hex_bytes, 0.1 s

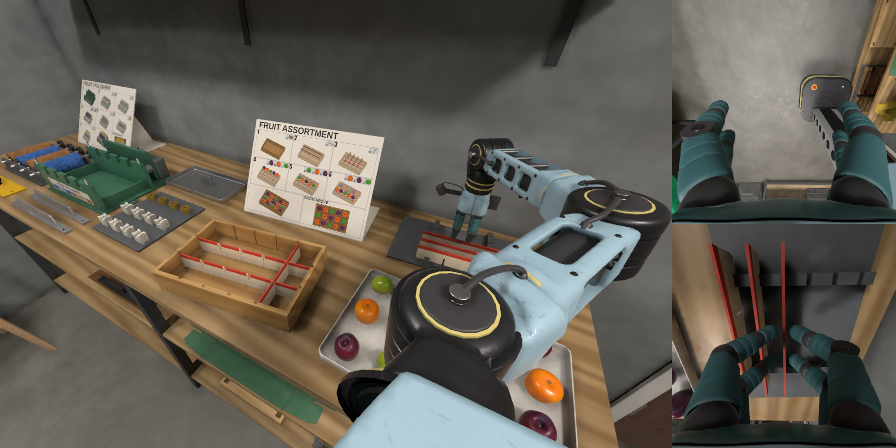R 331 477 575, 0 100 0, 42 0 91, 12, tips 19 -14 131, 19 14 131, -19 14 131, -19 -14 131. L -417 261 -302, 0 100 0, 46 0 89, 112, tips 19 66 131, 19 -66 131, -19 -66 131, -19 66 131. Base. Head -62 38. Camera 558, 0 61 79, 100 0 0

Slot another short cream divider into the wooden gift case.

7FE801848800800800E61800800800800800800800800800800800800800800800800800800000800800800800800800800800800800800800800800800800800
